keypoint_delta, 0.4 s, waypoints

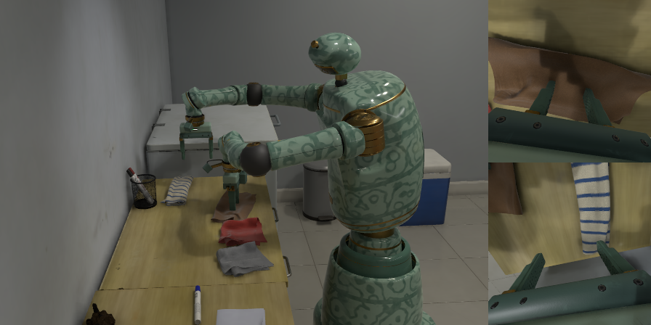R -189 609 1854, 0 100 1, -100 0 -3, 90. L -53 716 1649, 1 100 0, 17 -1 99, 49. Base. Camera 1482, -1 33 94, 100 3 0

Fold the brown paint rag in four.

L500504500 B500500500
